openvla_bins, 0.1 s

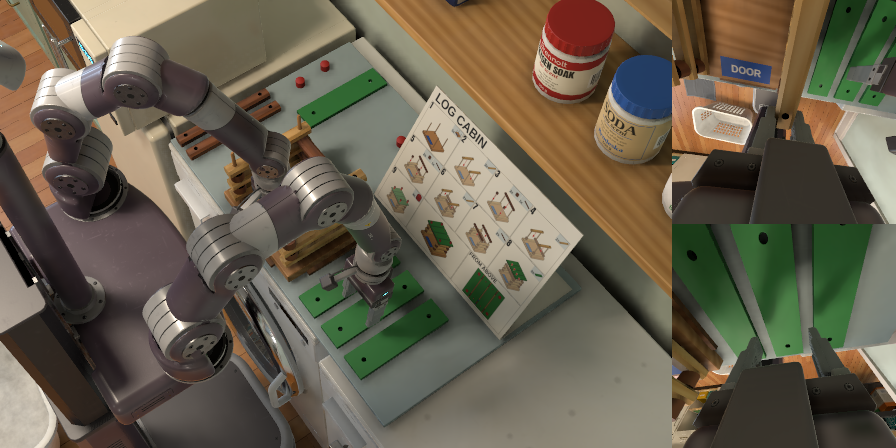R 50 159 1792, -11 59 80, 57 70 -43, 68. L -106 -4 1739, 2 51 86, 57 70 -43, 25. Base. Camera 1694, -3 -51 -86

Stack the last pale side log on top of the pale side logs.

128 128 128 128 128 128 183 128 129 128 128 128 128 0 128 128 128
